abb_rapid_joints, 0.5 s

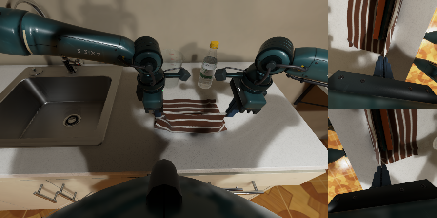R joints 89 56 -92 115 -94 80 -31, 432 -212 1027, 10 10 -99, 100 0 10, 2. L joints 104 20 -110 102 -85 67 -10, 436 19 1025, 9 -8 -99, -100 1 -10, 2. Torso joints 476. Base. Head 0 48. Camera 108 0 1402, 67 0 -74, 0 -100 0
T_ROB_R: MoveAbsJ [89.0,56.5,-92.2,114.9,-93.8,79.8,-31.4], vmax, fine, tool0;
T_ROB_R: g_MoveTo 1.6;
T_ROB_L: MoveAbsJ [104.2,19.5,-110.1,102.4,-84.5,66.9,-10.0], vmax, fine, tool0;
T_ROB_L: g_MoveTo 1.8;
Set_torso [476.0];
Set_base [0.0,0.0,0.0];
Set_head [0.1,48.0];

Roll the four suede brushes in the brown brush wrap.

T_ROB_R: MoveAbsJ [89.2,53.8,-91.4,108.8,-89.7,81.7,-35.1], vmax, fine, tool0;
T_ROB_R: g_MoveTo 2.7;
T_ROB_L: MoveAbsJ [102.7,19.4,-108.4,96.6,-79.9,68.7,-16.4], vmax, fine, tool0;
T_ROB_L: g_MoveTo 2.9;
Set_base [0.2,0.2,0.0];
Set_head [0.1,47.9];
